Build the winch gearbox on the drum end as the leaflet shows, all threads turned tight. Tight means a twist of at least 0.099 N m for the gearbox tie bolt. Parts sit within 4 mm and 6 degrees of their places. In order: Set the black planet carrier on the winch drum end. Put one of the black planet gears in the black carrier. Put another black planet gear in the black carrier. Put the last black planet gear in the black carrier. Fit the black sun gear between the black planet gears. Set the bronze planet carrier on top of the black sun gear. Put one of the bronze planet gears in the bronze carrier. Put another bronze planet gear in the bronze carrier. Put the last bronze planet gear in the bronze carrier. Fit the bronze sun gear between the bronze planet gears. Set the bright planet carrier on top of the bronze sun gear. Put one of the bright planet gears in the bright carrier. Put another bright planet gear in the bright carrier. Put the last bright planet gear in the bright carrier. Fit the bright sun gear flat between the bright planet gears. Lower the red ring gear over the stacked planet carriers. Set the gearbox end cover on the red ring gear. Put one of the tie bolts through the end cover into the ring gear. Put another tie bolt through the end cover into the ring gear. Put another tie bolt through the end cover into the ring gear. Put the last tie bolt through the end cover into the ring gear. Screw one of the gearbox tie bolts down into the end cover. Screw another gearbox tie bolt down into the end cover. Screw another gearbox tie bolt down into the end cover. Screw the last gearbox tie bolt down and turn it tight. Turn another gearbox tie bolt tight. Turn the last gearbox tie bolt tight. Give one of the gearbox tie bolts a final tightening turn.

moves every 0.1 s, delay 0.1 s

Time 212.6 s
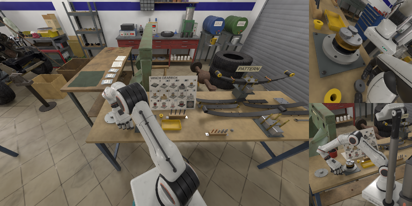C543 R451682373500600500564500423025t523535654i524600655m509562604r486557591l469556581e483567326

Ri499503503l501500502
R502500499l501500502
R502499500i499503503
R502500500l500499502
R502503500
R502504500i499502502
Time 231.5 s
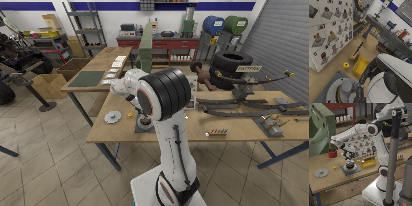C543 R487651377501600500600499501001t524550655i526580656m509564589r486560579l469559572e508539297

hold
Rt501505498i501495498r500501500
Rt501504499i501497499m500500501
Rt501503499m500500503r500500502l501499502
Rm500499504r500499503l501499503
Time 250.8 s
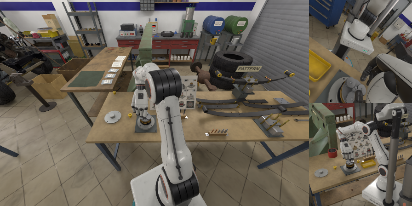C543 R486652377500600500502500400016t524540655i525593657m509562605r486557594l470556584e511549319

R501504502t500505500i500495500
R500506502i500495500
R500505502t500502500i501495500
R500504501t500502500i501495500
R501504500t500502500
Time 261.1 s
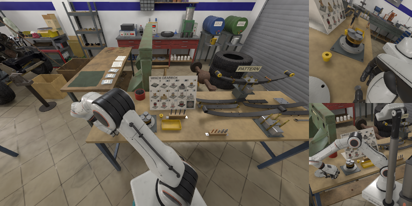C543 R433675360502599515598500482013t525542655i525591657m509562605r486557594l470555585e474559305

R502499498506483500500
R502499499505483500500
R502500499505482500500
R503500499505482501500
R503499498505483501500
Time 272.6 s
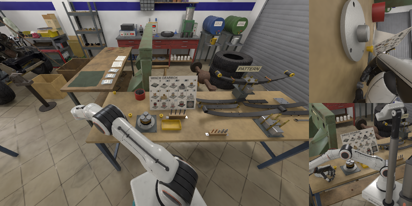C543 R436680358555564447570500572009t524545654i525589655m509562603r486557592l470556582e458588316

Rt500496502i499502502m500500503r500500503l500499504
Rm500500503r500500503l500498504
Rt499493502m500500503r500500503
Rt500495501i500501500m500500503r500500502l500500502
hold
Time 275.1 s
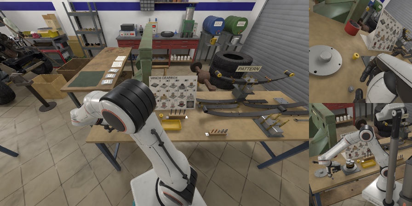C543 R435667359501600500571500571010t524544655i525590656m509561605r486557594l469555585e490544292

R501499500
hold
R501501500
R501509501
R501518503
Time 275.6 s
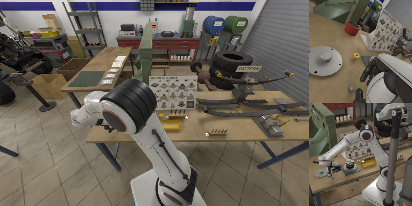C543 R435667359500600500571500571010t524544655i525590656m509561605r486557594l469555585e490544292

R501523503
R501522502
R501517500
R501511499
R501505499
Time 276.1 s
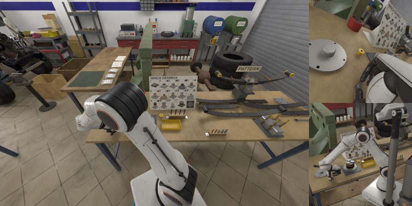C543 R435679360501600500571500571010t524544655i525590656m509561605r486557594l469555585e485548295

hold
hold
Rt500501500i500497500
Rt500504500i500495500
hold
Rt500504500i501495500
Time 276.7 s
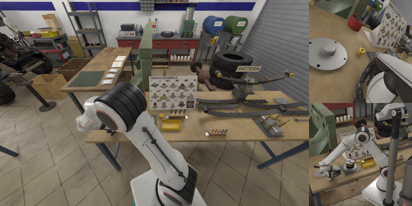C543 R435680360500600500571500571006t524546655i525586657m509561605r486557594l469555585e484548295

Rt500503500i501495500
Rt500503500i501495500
Rt500503500i500495500
Rt500499499i500499499
Rt500502498i500497498m500500499r500500499l501500498
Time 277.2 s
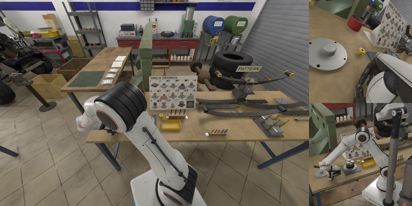C543 R435680360500600500571500571000t524550655i526581657m509561605r486557594l469555585e484548295

Rt501503498m500500496r500500496l501501496
Rt501505498i501496498m500500495
Ri501495498m500500495r500500496l501501496
Rt501506498m500500495r500500496l501501497
Rt500504499i500497499m500500496r499500496l500501497
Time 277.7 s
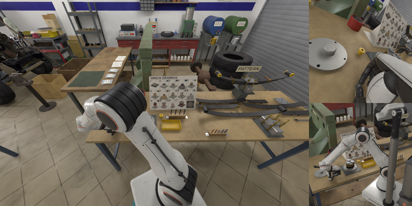C543 R435680360500600500571500571000t524549655i526581656m509562599r486557589l470557580e484548295

Rt500503499i500498499m500500496r499501496l500500497
R501498500m500501497l500501497
R501491500m500501499r500502498l500500499
R503482501
R509475502
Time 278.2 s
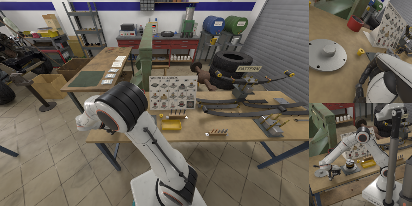C543 R435677360500600500571500571001t524549655i526581657m509562594r486559584l469558576e485548295

R517472504
R527474508500499500500
R535479511500498500500t501504498i501496498
R538481512500498500500m500501498r500501498l501501498
R538480511500498499500t501505498i501495498m500501497r500501497
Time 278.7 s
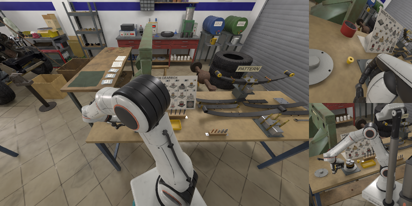C543 R448665364499600500569501572001t524550655i526581657m509563594r486559584l469557576e497541291

R537480511501498499500m500501496l500501497
R537481512501498499500t501506497i501494497r499501498l500501498
R538481512t500506497m500500498r499501498
R538481512500499499500t500507497
R538480512500498499500r500501499
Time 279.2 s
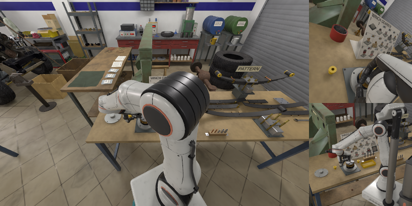C543 R468654371500600500566501575001t524550655i526581657m509564590r485560580l469559573e513535284

R538482511501498499500
R537489511501498499500
R535499510
R524511508
R510518504501500499500
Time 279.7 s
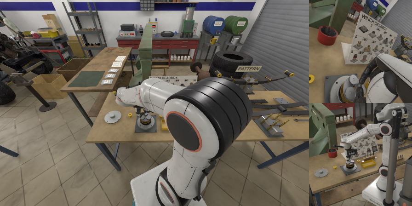C543 R487649377500600499564501577001t524550655i526581657m509564589r486561580l469559573e523534277

R503514501
R500504499501500500500
R500499499
Rt501505498i501495498
Rt501503499i501497499m500500501r500500501l501500501
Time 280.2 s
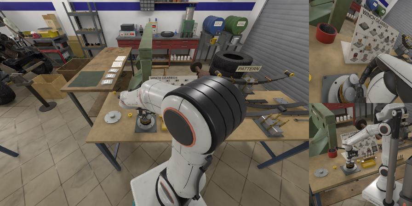C543 R488654378500600500563500577001t524550655i526581657m509564589r486561580l469559573e522534278

Ri500497499m500499503r500499502l501499502
R500500500m500499504r500499503l501499503
Rr500499503l501499502
R500500500
hold
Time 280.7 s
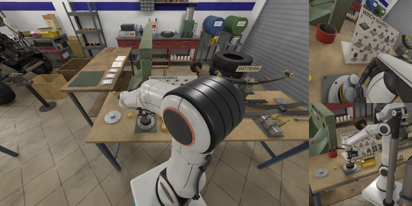C543 R488654378500600500563500577001t524550655i526581657m509563593r486560584l469558576e522534278

Rm500500502l500500501
hold
R501500500
R500502501
R500503501
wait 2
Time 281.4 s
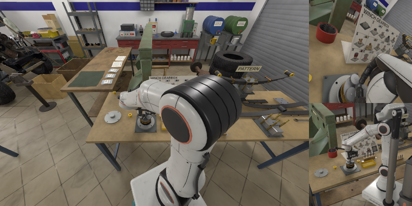C543 R488655378500600500563500577001t524550655i526581657m509562595r486560584l469558576e521534279

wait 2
R501500500
hold
R501501500
R501502499
R501502499
hold
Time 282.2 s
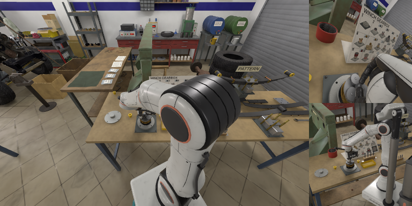C543 R488656378500600500563500577001t524550655i526581657m509562595r486560584l469558576e521534280

hold
R501501500
R501503500
R500504500
R500504499
hold
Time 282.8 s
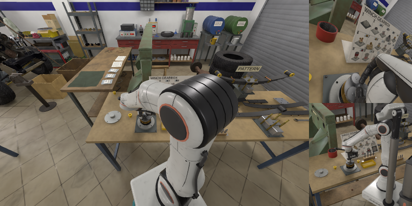C543 R488657378500600500563500577001t524550655i526581657m509562595r486560584l469558576e521534280

Rt500504498i501496498
Rt500505498m500500498r500500499l501500499
Ri501495498m500501497r500501497l501501498
Rt500504498i501496498r500501498
Rt500501499i500499499m500500501r500500501l500500501
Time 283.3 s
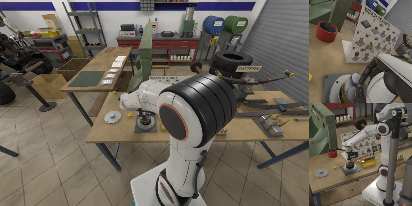C543 R488658378500600500563500577001t524549655i526581656m509563593r486560583l469558575e521534281

Rt500499500i500501500m500499503
Rt500498500
Rt500497500i499502500m500500501
Rt500497500i499503500
Rt500496501i499504501
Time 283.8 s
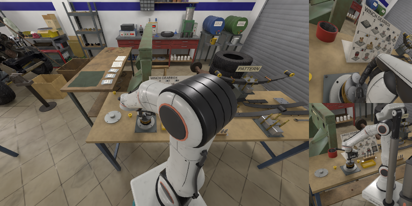C543 R488658378500600500563500577003t524547655i526582656m509562595r486560584l469558576e521534281

Rt500497501i499504501
Rt501497501i500504502
R501501500i500503501
Rt501497500i500503501
Rt500498500
hold
R501499500t500499501i499502502
R501490500
R501480500t500501501
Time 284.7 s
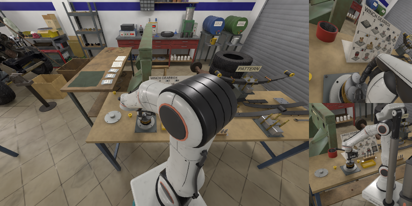C543 R488658378500600500563500577010t525543655i526586656m509563595r486560584l469558576e521534280

R501475500t500503500i500500499m500499504r500499503l500499502
R500477500t500503499m500499507r500498506l500500503
R500486500i500499499m499500507r500498506l500500504
Rt500501499m499500503r500498504l500500502
Rm500500503r500500503l500500502
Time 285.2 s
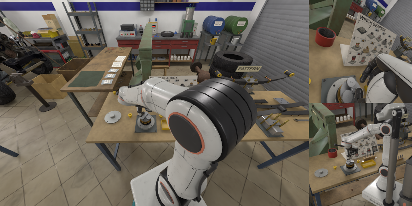C543 R488648378500600500563500577007t525545655i525587657m509561600r486558588l469558579e524534276

Rm500500503r500500503l500500502
Ri500500501
Rt500496506i499506508m499501507l501499501
Rt499480518i498524519m499503528l501499501
Rt499461522i501544520m497531559
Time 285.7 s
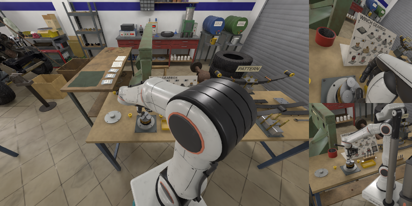C543 R488648378500600500563500577009t525545656i525589660m509561606r486557593l469557582e524534276

Rt500450513i508546510m500577562l500499501
Rt499463503i509528501m501572538
Rt498480498i507511499m503549511l501499501
Rt497492499i503507499m502521500l501499501
Rt498496499
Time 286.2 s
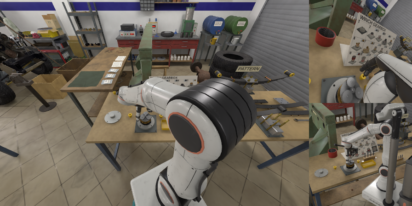C543 R488648378500600500563500577131t523489676i532644678m508639678r486557593l469556584e524534276

hold
Rm500501500
Rt500499500
hold
hold
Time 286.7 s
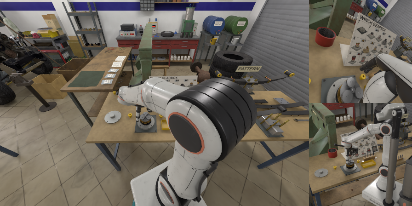C543 R488648378500600500563500577136t521484675i533646678m509649678r486557594l470555584e524534276

R501488499t500503501i500498500m500497500
R501475499t500507502i500496500m500495500
R501461500m500495500
R500454501t500505500i501503498m500495500
R499450505t500503500m500495500
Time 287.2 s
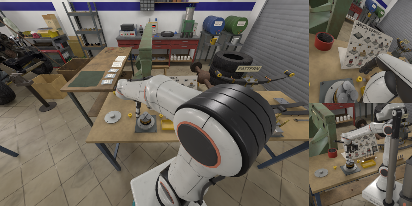C543 R488635378500600500563500577128t521491677i533636681m509644678r486557594l470555584e527533272

R497452511
R492461525499499499500t500502500i501509497m500499500
R488473537499498499500t500510502i500505499m500496501r500500498l500501498
R486486545t500500499i500505498m499500500r499500500l500500501
R485494549501499500500t500497499m500501500r500500501l500500501
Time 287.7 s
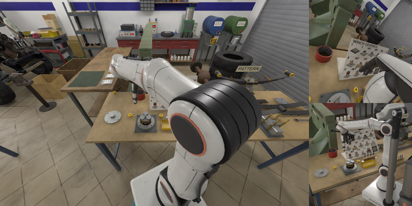C543 R484615391500600499562500578119t521498678i533640680m509638678r486557593l470556583e525534275

R484498551501498501500r500500501
R485498550501498501500t500498500i500499499
R485497550
R485498550502498500500
R485499549
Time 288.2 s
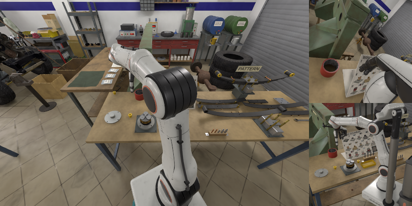C543 R475613417500600498560501580125t521493677i533640678m509640678r486557594l470555585e512539297

R485499550502498501500
R486500551502498501500
R488501550502497501500
R490502546502497501500
R493504543502497500500
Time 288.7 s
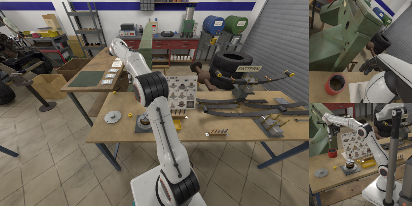C543 R467613444500600498556501583125t521493677i533640678m509640678r486557594l470555585e501553321

R497513538502496500500
R503528532502495501500
R506541523502496501500
R505548512502498501500
R502551504
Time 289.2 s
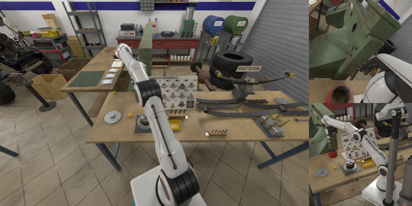C543 R466627460501600499551501586125t521493677i533640678m509640678r486557594l470555585e497569336

R501550501
R501544500
R500535499
R501521499
hold
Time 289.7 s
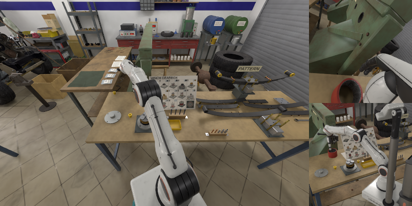C543 R466650461500600500550500586125t521493677i533640678m509640678r486557594l470555585e497570337

R501501499
hold
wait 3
R501499498
hold
hold
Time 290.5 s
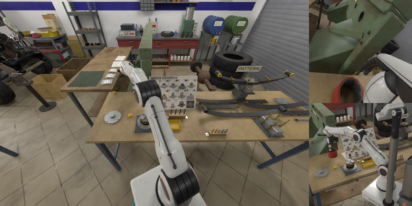C543 R467651461500600500550500586125t521493677i533640678m509640678r486557594l470555585e497570337

hold
R501508500
R501518500
R501524499
R501523499
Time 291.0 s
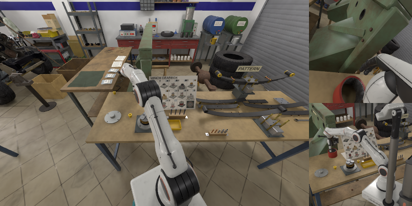C543 R467656461500600500550500586125t521493677i533640678m509640678r486557594l470555585e497571337

R500520499
R500519499
R501516499
R501511499
R501504499
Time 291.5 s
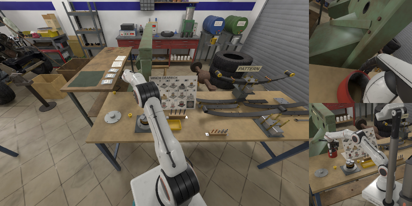C543 R467667461500600500550500586125t521493677i533640678m509640678r486557594l470555585e496574339

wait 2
Rt500503500i500497500m500498500
Rt500505500i500495500m500495500
Rt500505500i501495500
Rt500505500i501495500m500495500
Rt500505500i500495500m500495500
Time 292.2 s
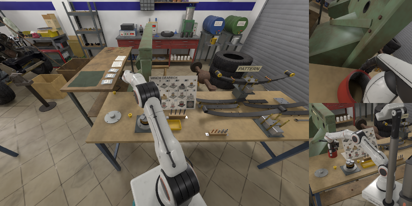C543 R467668461500600500550500586115t521499677i534634678m509635678r486557594l470555585e496574339

Rt500505500i500495500m500495500
Rt500504500i500495500m500495500
Rt500499500i500495500m500495500
Rt500499500i500495500m500495500
R501499500i500499500m500495500
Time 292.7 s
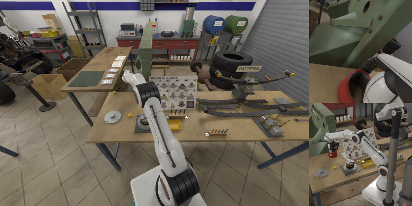C543 R467668461500600500550500586103t521503677i534627678m509628678r486557594l470555585e496574339

Rt500501500i500499500m500500499
Rt500513501i499494501m500495500r500500498l501500498
Rt501526500i499487500m500489499r500500496l501501496
Rt501535498i499483499m500484498r500500496
Ri499483499r500500496l501501496
Rt501535498i499482500m500483498r500500496l501501497
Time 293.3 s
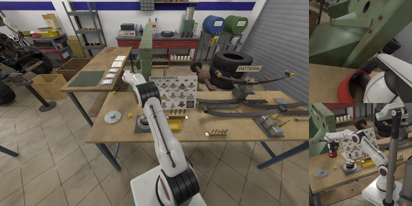C543 R467668461500600500550500586098t522505677i534624678m509625678r486557590l470556581e496574339

Rr500500496l501501497
R501499499500499500500r500501496l500501497
hold
Rr499501496l500501497
R500497499
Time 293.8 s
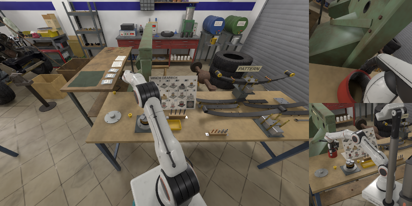C543 R467668461500600500550500587098t522505677i534624678m509624678r486558584l470558576e496574339

R500487499r499501497l500501497
R499475498
R492461492i498482499r500502498
R485449483
R480453473500499500500
